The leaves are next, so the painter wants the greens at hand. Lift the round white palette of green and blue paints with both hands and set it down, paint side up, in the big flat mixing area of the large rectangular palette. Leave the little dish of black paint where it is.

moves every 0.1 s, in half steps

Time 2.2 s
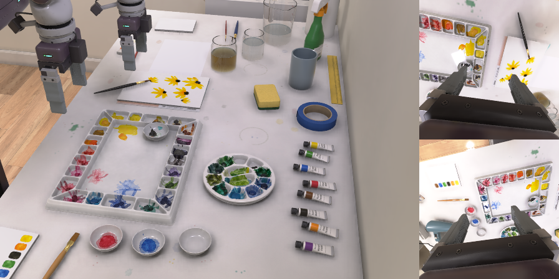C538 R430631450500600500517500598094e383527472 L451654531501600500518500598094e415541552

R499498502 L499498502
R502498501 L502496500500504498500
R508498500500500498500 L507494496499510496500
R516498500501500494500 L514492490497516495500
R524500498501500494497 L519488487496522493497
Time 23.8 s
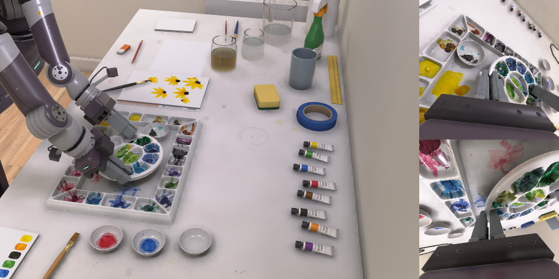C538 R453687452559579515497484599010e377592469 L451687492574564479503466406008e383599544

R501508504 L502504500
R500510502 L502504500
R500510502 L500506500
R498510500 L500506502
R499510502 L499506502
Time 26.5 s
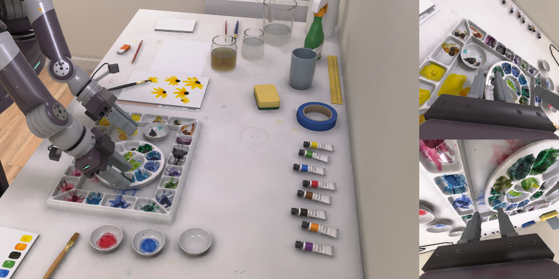C538 R453683450559580514497485599038e377591468 L451684495574564478502466406034e383598547

R500432484500500500540 L497432523500500500540
R501430479500500500540 L497432523500500500540
R501436479500500500526 L499436521500498500531
R500448484 L500448516
R499462488 L499460513
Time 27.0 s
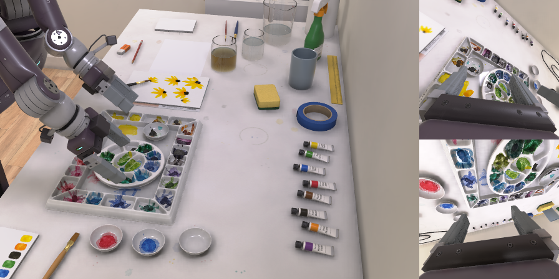C538 R454667444559580514497485599094e374581468 L451668500574564478503465406094e379585554

R500476492 L500474508
R499486496 L499484506
R500492500 L499494504
hold
hold
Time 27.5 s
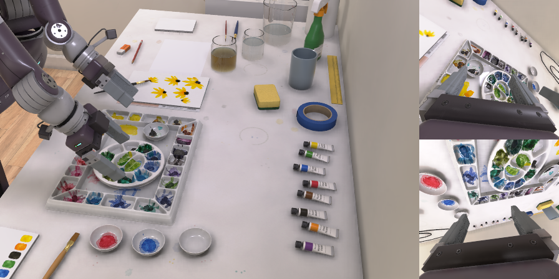C538 R454665443558580514497485599094e373580468 L451665501574564479503466406094e378583556

hold
hold
hold
hold
hold
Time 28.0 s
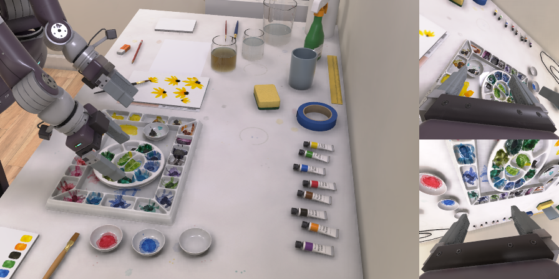C538 R454665444558580514497485599094e373580468 L451665501574564479503466406094e378583556

done
